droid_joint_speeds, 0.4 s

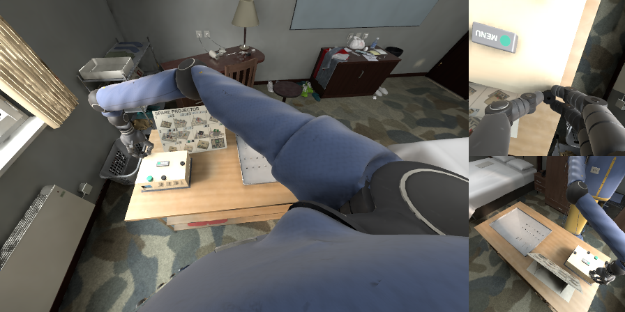R joints 86 -7 -108 55 -74 6 71, 869 197 920, 0 -1 -100, 14 99 -1, 12, tips 0 -17 176, 15 17 177, -15 17 178. Torso joints 843. Base. Head -26 53. Camera 127 -33 1650, 54 -26 -80, -43 -90 0

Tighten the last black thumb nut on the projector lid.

[-0.04, 0.01, 0.09, -0.03, -0.06, -0.08, 0.41, 1.00, 0.000, 0.000, 0.000, 0.000, 0.000, 0.000, 0.000, 0.000, 0.000, 0.000, 0.000, 0.000, 0.000, 0.00, 0.00]
